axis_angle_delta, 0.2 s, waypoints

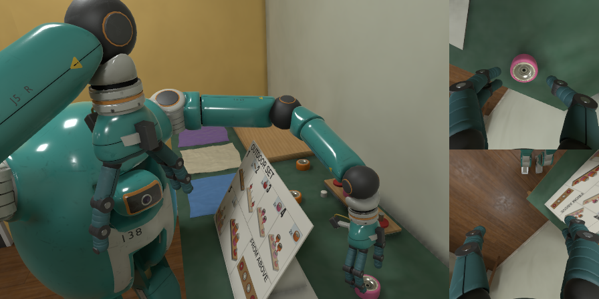R 347 -133 412, 0 1 -100, 0 100 1, 126, tips 0 -75 146, 12 74 147, -12 74 147. L 584 252 58, 18 -5 -98, 26 97 -1, 74, tips 0 46 145, 12 -45 146, -12 -45 147. Base. Camera 663 -354 667, -55 72 -43, 82 57 -9

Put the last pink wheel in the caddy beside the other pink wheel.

right position: 0.0 0.0 0.0
left position: 0.0 0.0 -1.6; rotation: -0.25 -0.96 0.13 0.1; gripper: 6.9; thumb: 0.0 -0.3 0.0; index: 0.0 0.3 0.0; middle: 0.0 0.3 0.0
base: 0.0 0.0 0.0
